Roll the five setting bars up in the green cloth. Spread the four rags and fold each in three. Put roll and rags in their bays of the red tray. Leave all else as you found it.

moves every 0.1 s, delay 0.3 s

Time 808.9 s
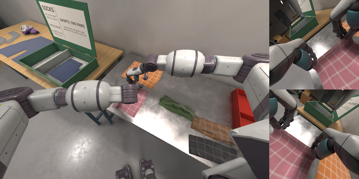C554 R496649372498600501408498539000t523553651i532569654m506567653e627569323 L474648332498600502578503437000t522447651i530431654m506433653e385586293 E486555

R515498492501500504500 L515498491502500503500t503475489e526473524
R515500492502500503500 L515500491501500503500e527477522
R514502491501500503500i498480491 L514503491501500503500e528481520
R515507491501500503500 L514506490501500503500m501507497e529486518
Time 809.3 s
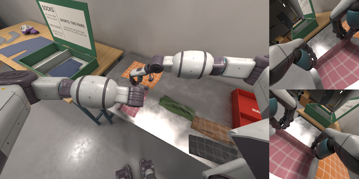C554 R503646368494600502408493539000t523554651i533569654m506567653e635567318 L480646328495600505578507437000t522447651i530431654m506433652e393574304 E486554

R516508492501500504500 L515507490502500503500i499521491e531489516
R515510491502500504500 L515510490502500503500e533492515
R515512491501500503500 L515512490502500503500e533494513
R515513492501500503500 L515512490501500503500e532497511
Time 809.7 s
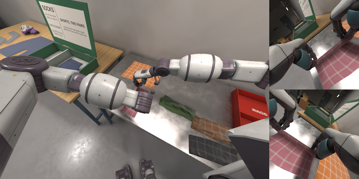C554 R508646365490599504409489539000t521554651i530569654m506567653e641566312 L486646325492599508577511437000t522447651i530430654m506433653e405565312 E486554

R514511493501500503500 L514511492502500503500e531497510
R514513492501500503500 L513512491501500503500e529499508
R512511494501500503500 L512510492501500502500e527500507
R511509494501500502500 L511509493501500502500e525499505
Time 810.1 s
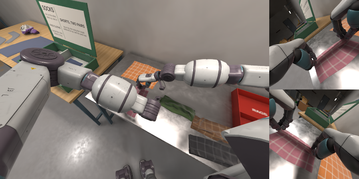C554 R514651361484598507409483539000t521554651i530569654m506567653e647566305 L492651321487598511577517438000t521447651i529430654m506433653e418563318 E486554

R511510494501500502500 L510510492501500502500e524501504
R510508495501500502500 L509508493502500502500e523500504
R510510494501500502500 L510509493e522502503
R509509495501500502500 L509508494501500502500e520502502
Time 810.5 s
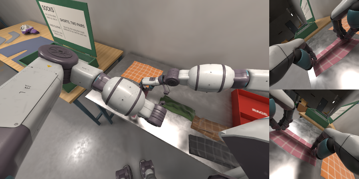C554 R520656357480598508410479539000t521554651i530569654m506567653e650566301 L497656318483598513576521438000t521447651i529430654m506433653e430563321 E486554

R509507497 L508506495e517501501
R507506497500500501500 L506506495e514502501
R505505498500500501500 L504505496500500501500e510502501
hold
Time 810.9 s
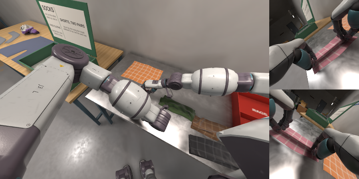C554 R524659355477597510411475538000t521554651i530569654m506567653e653565297 L501659316481597516575525439000t521447651i529430654m506433653e439563322 E486555

L500501499
hold
hold
hold
